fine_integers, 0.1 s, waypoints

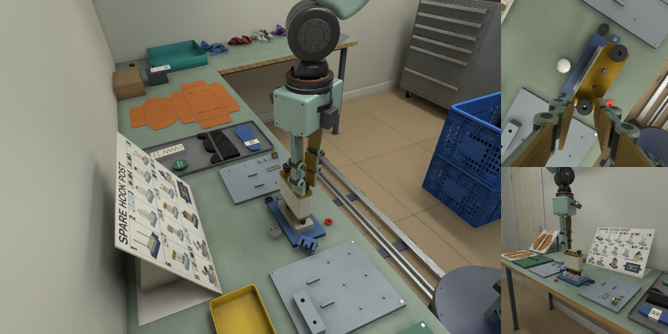R 721 -295 174, 0 0 -100, -91 -41 0, 31. Base. Camera 998 182 647, -23 -76 -61, -93 35 -8
72117,-29452,17425,-26316,17120,-63,3127,0,0,0

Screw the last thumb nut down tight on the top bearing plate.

72113,-29456,17464,-30459,7805,38,3131,-1,-22,0
